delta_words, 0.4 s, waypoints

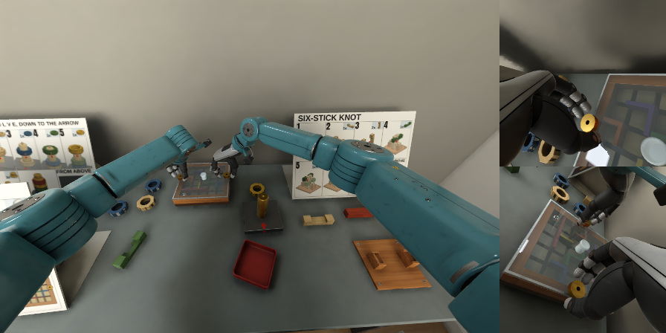R -88 439 461, 1 100 0, -97 1 24, 32, tips 15 23 124, 24 71 126, 6 71 125. L -260 439 453, 0 100 1, 84 0 -55, 33, tips 15 -23 124, 23 -71 125, 7 -71 125. Base. Head -14 41. Camera 501, 0 66 75, 100 0 0

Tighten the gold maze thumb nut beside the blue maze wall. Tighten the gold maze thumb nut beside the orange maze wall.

R near 1 ccw 13t500500500i500500500m500500500 L right 1 down 1 near 2 ccw 13 close 1t500500500i500500500m500501500 B500500500
